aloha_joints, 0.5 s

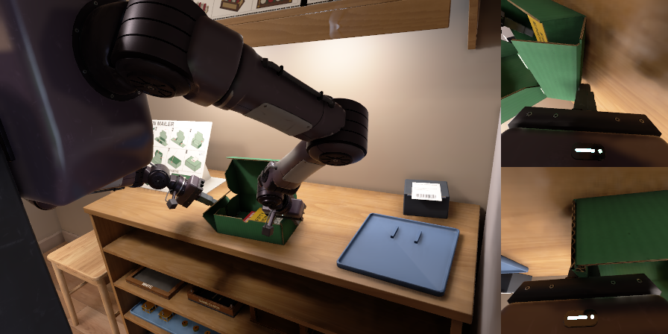R joints 52 32 -98 77 -11 -41 103, 586 -132 829, 63 2 -77, -3 100 0, 9. L joints 11 16 -5 68 -49 -19 64, 575 148 851, 52 -57 -64, -3 73 -68, 0. Torso joints 867. Base. Camera -259 -533 1368, 79 50 -35, 49 -86 -12
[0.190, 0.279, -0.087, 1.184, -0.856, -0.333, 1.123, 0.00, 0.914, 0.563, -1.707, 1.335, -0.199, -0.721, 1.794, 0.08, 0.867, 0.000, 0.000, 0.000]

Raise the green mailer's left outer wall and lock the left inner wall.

[0.191, 0.246, -0.078, 1.208, -0.884, -0.319, 1.162, 0.00, 0.909, 0.555, -1.725, 1.322, -0.166, -0.719, 1.784, 0.00, 0.867, 0.000, 0.000, 0.000]
